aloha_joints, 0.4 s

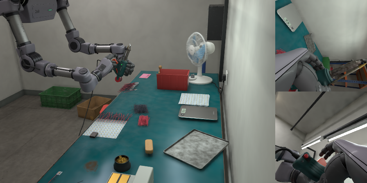R joints 7 0 77 117 -68 -86, 481 4 318, 23 95 -22, 38 12 92, 74, tips 15 2 124, 25 91 125, 5 92 125, -11 40 65, -27 38 59. L joints 14 -3 77 81 -61 37, 552 5 317, -4 -96 26, -86 17 49, 41, tips 15 -14 124, 22 -68 125, 5 -73 126, -13 -75 122, -34 -76 109. Torso joints 674. Base. Camera 1023 -1335 683, -27 90 -35, 96 27 -4
[0.244, -0.050, 1.348, 1.417, -1.059, 0.651, 0.43, 0.015, -0.014, 0.124, 0.022, -0.068, 0.125, 0.005, -0.073, 0.126, -0.013, -0.075, 0.122, -0.034, -0.076, 0.109, 0.121, 0.005, 1.345, 2.044, -1.191, -1.495, 0.77, 0.015, 0.002, 0.124, 0.025, 0.091, 0.125, 0.005, 0.092, 0.125, -0.011, 0.040, 0.065, -0.027, 0.038, 0.059, 0.674, 0.000, 0.000, 0.000]

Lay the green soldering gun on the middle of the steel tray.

[0.245, -0.052, 1.349, 1.412, -1.060, 0.659, 0.28, 0.020, -0.058, 0.109, 0.020, -0.045, 0.117, 0.005, -0.058, 0.121, -0.013, -0.069, 0.120, -0.034, -0.072, 0.109, 0.103, 0.081, 1.384, 2.109, -1.194, -1.468, 0.75, 0.015, 0.003, 0.125, 0.025, 0.090, 0.126, 0.005, 0.090, 0.125, -0.011, 0.040, 0.065, -0.027, 0.038, 0.059, 0.674, 0.000, 0.000, 0.000]
